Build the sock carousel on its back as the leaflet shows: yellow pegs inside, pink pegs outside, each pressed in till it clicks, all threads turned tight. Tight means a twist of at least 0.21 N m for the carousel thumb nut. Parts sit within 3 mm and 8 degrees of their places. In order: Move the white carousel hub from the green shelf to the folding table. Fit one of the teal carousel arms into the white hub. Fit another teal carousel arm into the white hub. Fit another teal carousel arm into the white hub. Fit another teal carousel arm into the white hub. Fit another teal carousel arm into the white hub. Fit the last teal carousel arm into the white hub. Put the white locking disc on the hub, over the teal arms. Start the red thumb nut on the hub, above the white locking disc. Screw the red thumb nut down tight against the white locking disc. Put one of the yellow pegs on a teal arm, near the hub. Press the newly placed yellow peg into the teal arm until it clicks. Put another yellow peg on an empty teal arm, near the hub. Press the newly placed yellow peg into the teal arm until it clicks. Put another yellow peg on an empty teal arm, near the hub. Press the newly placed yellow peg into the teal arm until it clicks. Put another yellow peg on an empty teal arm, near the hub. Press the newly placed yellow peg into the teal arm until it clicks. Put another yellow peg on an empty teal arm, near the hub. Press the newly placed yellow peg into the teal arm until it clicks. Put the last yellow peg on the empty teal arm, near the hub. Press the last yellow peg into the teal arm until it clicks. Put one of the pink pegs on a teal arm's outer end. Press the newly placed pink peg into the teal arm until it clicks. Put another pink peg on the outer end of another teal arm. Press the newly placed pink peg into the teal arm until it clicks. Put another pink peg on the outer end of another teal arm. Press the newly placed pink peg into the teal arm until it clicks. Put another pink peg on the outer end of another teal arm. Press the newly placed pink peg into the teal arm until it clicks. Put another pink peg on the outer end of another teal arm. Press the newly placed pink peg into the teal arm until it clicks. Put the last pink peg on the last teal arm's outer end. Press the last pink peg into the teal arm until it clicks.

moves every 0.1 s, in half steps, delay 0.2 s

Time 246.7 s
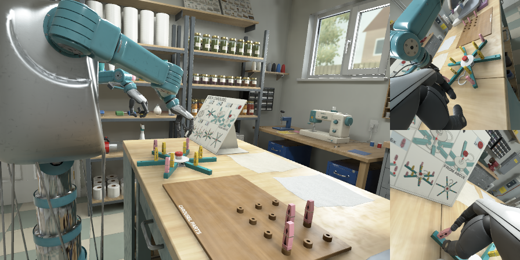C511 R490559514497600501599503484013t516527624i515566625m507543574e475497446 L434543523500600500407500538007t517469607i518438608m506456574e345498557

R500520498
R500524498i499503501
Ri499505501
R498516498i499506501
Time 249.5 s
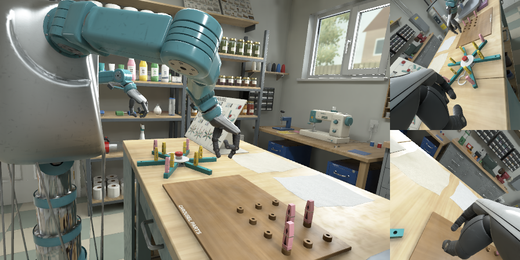C511 R529556425496600500598504517013t516527624i515566625m507543574e493483352 L434543523500600500407500538007t517469607i518438608m506456574e345498557

R549502382500488500500
R551502384500488500500
R551502384500488500500
R551502384500488500500
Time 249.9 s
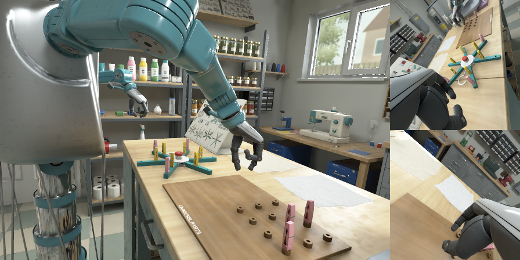C511 R540556399496600499596504526013t516527624i515566625m507543574e482477337 L434543523500600500407500538007t517469607i518438608m506456574e345498557

R549502384500488500500
R549502384500486498500
R547502392500488498500
R531500430500492500500
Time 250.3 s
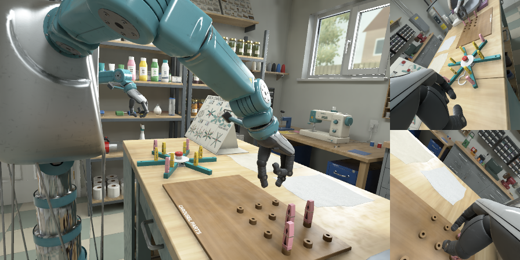C511 R551557374496600499593504535013t516527624i515566625m507543574e476474332 L434543523500600500407500538007t517469607i518438608m506456574e345498557

hold
hold
hold
R500508500
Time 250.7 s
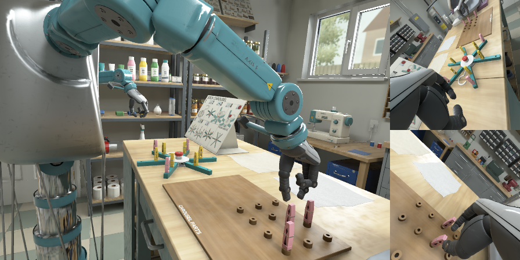C511 R555557365496600499592504539013t516527624i515566625m507543574e476474332 L434543523500600500407500538007t517469607i518438608m506456574e345498557

R500518500
R500522500498498498500
R500520500
R500520500500500500500
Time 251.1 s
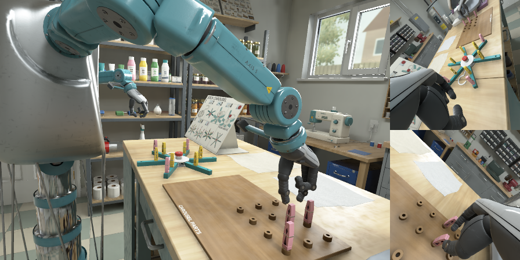C511 R555560365497600499592504539013t516527624i515566625m507543574e477475333 L434543523500600500407500538007t517469607i518438608m506456574e345498557

R498520500
R500514500
hold
hold
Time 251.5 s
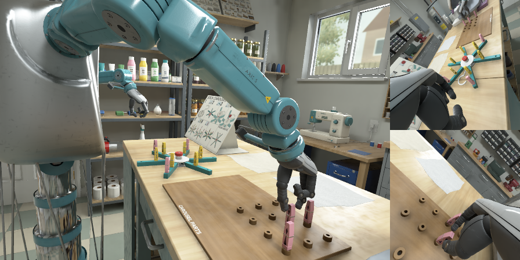C511 R555563365497600499592504539013t516527624i515566625m507543574e478476334 L434543523500600500407500538007t517469607i518438608m506456574e345498557

hold
Rt499503500i500496500
R500500500500498500500
hold
Rt500503500i500496500
Ri500496500
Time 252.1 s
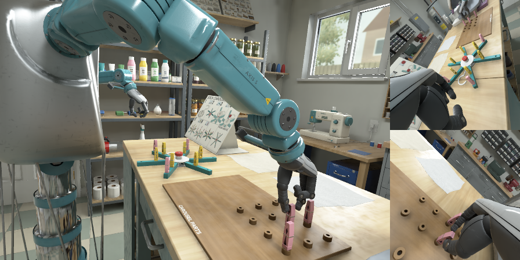C511 R555563365497600499592504540009t515529624i515563625m507543574e478476334 L434543523500600500407500538007t517469607i518438608m506456574e345498557

Rt500503500i500496500
Rt500503500i501496500
R500498500500502500500t500503500i501496500
R500492500t500503500i501496500
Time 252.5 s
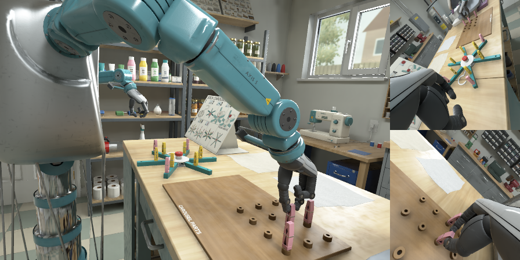C511 R555564365497600498592504540004t515532624i516559625m507543574e478476334 L434543523500600500407500538007t517469607i518438608m506456574e345498557

R500478500i500497499
R500448500t501509497i501491496m500500498
R498422504t501515495i502485494m500500497
R488416522500498500500t502516494m500500497e472484478
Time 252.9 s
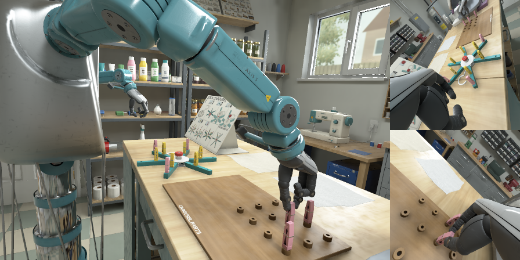C511 R555560365497600498592504539002t515533624i516557626m507543574e476474332 L434543523500600500407500538007t517469607i518438608m506456574e345498557

R478426544500494500500i503485494m500500497e476492480
R467454574502490500500m500500497
R455482600502486498500m500500497
R449498612500486498500m500500497
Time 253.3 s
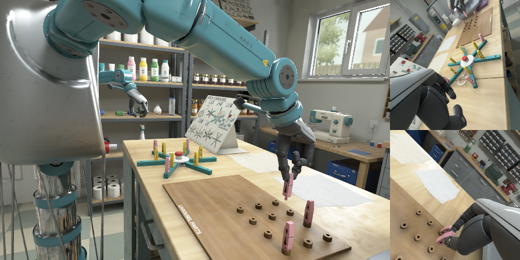C511 R552545370497600498591503541000t515535624i516556625m507544571e472472329 L434543523500600500407500538007t517469607i518438608m506456574e345499557

R449500614502486498500
R449500612502484498500m500500497
R447500612502484498500
R447500612502486500500m500500497
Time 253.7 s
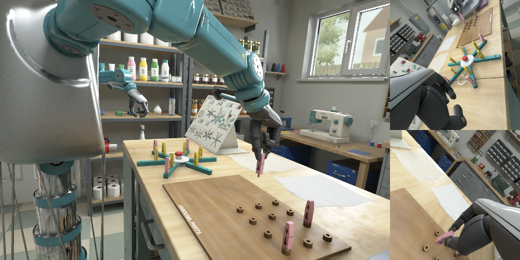C511 R541542396500600499586501551000t515535623i517556625m507544567e476473332 L434543523500600500407500538007t517469607i518438608m506456574e345498557

R449500612502486500500
R449500612502484498500
R447500612504484498500m500501499
R447500612504486498500e553520570
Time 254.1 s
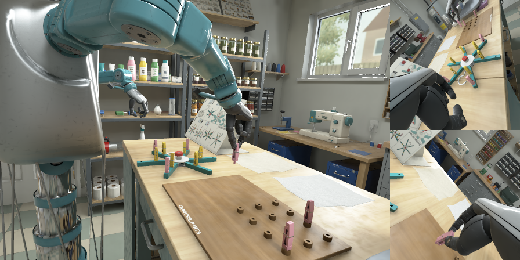C511 R529542420501600500580499560000t515535623i517556625m507544564e485477340 L434543523500600500407500538007t517469607i518438608m506456574e345498557

R451504608502486498500e551520574
R459516594502488498500
R465532572502490500500
R480544540
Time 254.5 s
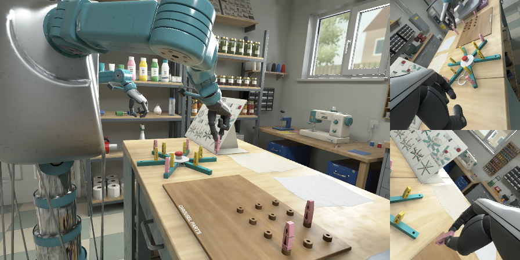C511 R518543444502600502573497568000t515535623i517556625m507545563e495482356 L434543523500600500407500538007t517469607i518438608m506456574e345498557

R492554516
R498558502t503515495
R500554500
R500534500
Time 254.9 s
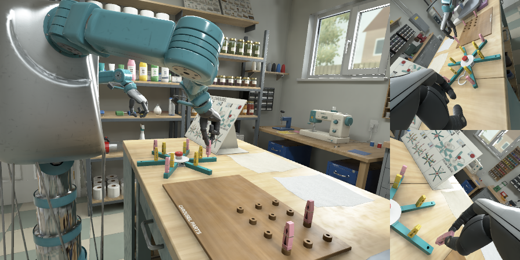C511 R514553452502600503571497571000t515535623i517556625m507545563e497488362 L434543523500600500407500538007t517469607i518438608m506456574e345498557

hold
hold
hold
hold
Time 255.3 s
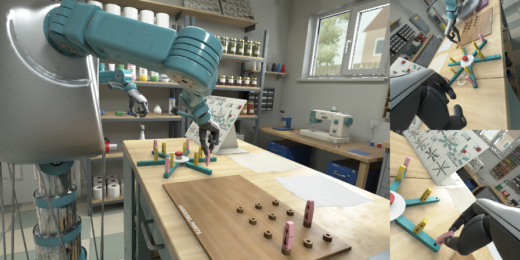C511 R514559451502600503571496571000t516535623i517556625m507545563e497490362 L434543523500600500407500538007t517469607i518438608m506456574e345498557

R502506498500500498500
R502512498500500496500
R500514498
R500512498
R500512500
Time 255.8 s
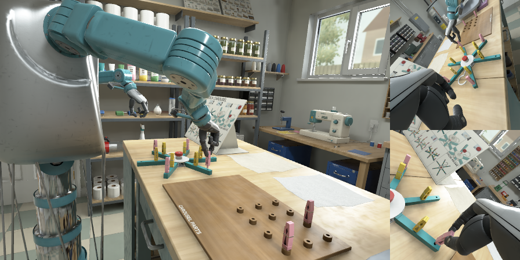C511 R515561451504600503571495571000t516535623i517556625m507545563e497491362 L434543523500600500407500538007t517469607i518438608m506456574e345498557

R500514500
R500516500
R498518500
Rt504515495
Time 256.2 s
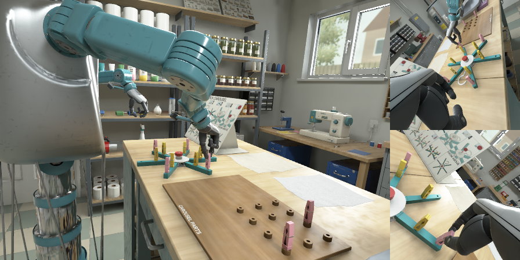C511 R515563451504600503570495571000t516535623i517556625m507545563e496492363 L434543523500600500407500538007t517469607i518438608m506456574e345498557

R500512496
hold
hold
R500506498t502511497i501489496
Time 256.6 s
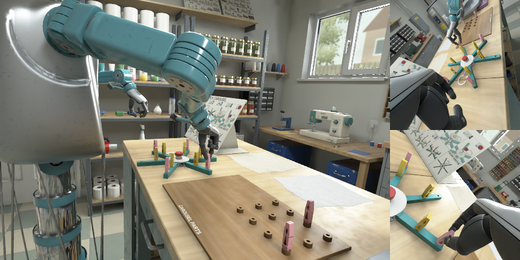C511 R515563451504600503570494571000t517535623i517556625m507545563e496492363 L434543523500600500407500538007t517469607i518438608m506456574e345498557

R500502498498498502500t501504499i500496499
Rt500499500i500501500
R500504498500500500500t500499500i500501500
Rt500498500i500502500
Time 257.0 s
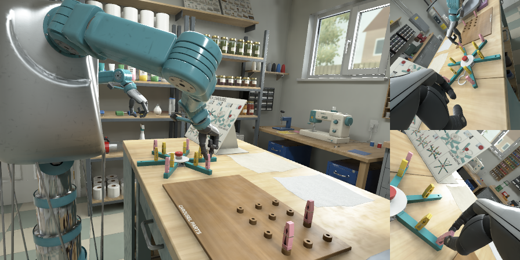C511 R515563451504600503570495572002t516534624i517557625m507545563e496492363 L434543523500600500407500538007t517469607i518438608m506456574e345498557

R500498500498502500500t500498500i500502500
R500484502494502506500t500495500i500507500m500500502
R496470504490500512500t500495500i499507500m500498504e512474512
R492468498492500510500t499497500m500498507
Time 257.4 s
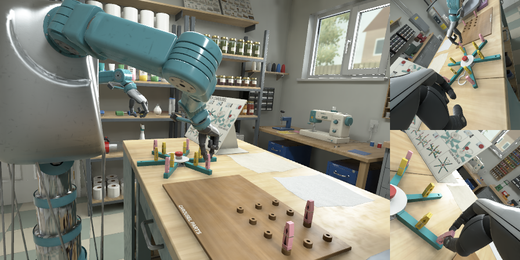C511 R515563451503600502571497571005t516532624i517559625m507545563e496492363 L434543523500600500407500538007t517469607i518438608m506456574e345498557

R488476490m500499507
R486488486i499501500m499500506
R488498486t500499501m499501504
R492508492
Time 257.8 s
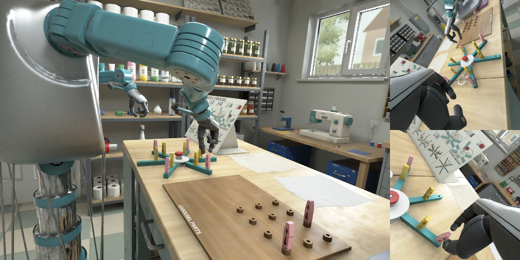C511 R512557449498600498571503571011t515528624i516566625m507543571e497488362 L434543523500600500407500538007t517469607i518438608m506456574e345498557

R496514496m500501502
R500514500
R500516498
R500522498
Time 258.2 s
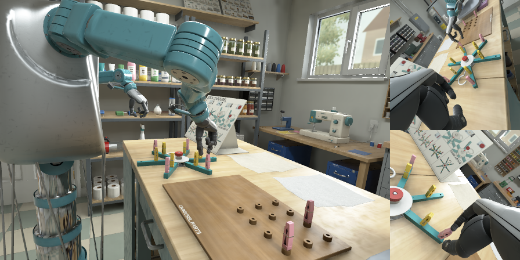C511 R511559449498600498571503571012t515527625i516565625m506544574e497488362 L434543523500600500407500538007t517469607i518438608m506456574e345498557

R500526496i499502501
Ri499504501
Ri499505501
hold
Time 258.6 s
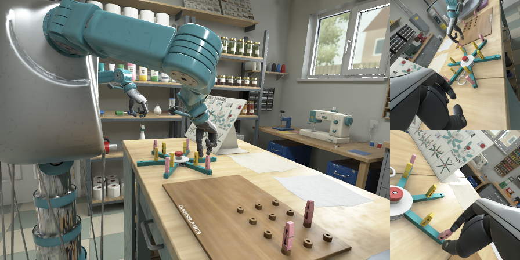C511 R511560449499600499570502571011t515527625i516563624m506544574e497489362 L434543523500600500407500538007t517469607i518438608m506456574e345498557

Ri499506502
R498514494
R498504494i499506502
R504492490i499506501
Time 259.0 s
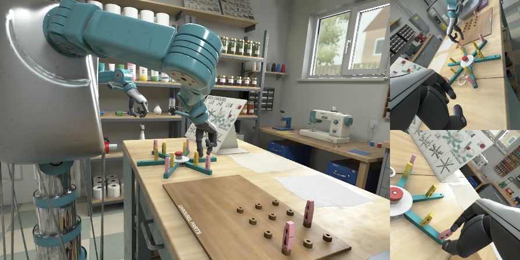C511 R511560449499600499570502571012t515527625i515565625m506544574e497489362 L434543523500600500407500538007t517469607i518438608m506456574e345498557

R522476470498504502500i499504501
R542466444498508500500i499501500
R555476422500512500500i500497499
R563494412500512502500
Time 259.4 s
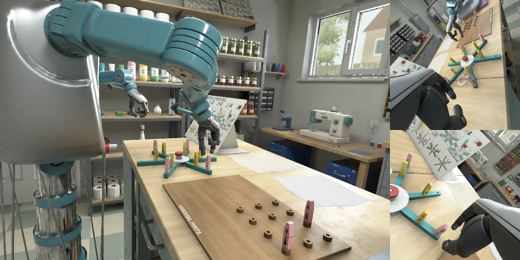C511 R516556442498600497573503569015t515527625i514570626m506544574e495486356 L434543523500600500407500538007t517469607i518438608m506456574e345498557

R567504407500514502500
R569504407500514500500i500499500
R567504407500514498500
R567502407500514498500
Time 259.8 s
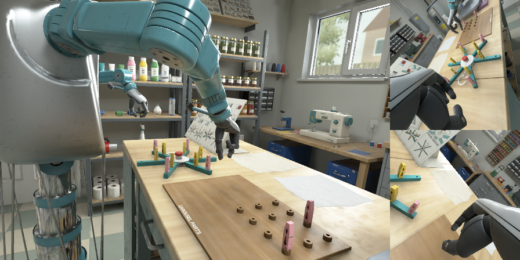C511 R530555423497600498579504561014t515527625i515567625m506544574e488481344 L434543523500600500407500538007t517469607i518438608m506456574e345498557

R567504407498514500500
R567504407498514500500
R567504407500514500500
R567502407500512500500
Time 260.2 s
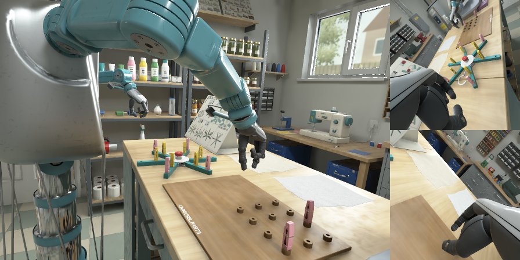C511 R544556403497600498585504553013t515527625i515567626m506544574e483478339 L434543523500600500407500538007t517469607i518438608m506456574e345498557

R569502405500512500500
R567504405500514498500
R567504407500514498500
R563504416500512500500
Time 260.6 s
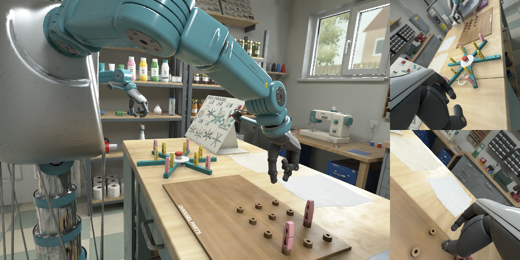C511 R559557382497600499590504544013t515527625i515567626m506544574e483478338 L434543523500600500407500538007t517469607i518438608m506456574e345498557

R540502448498508500500
hold
R502500498
hold
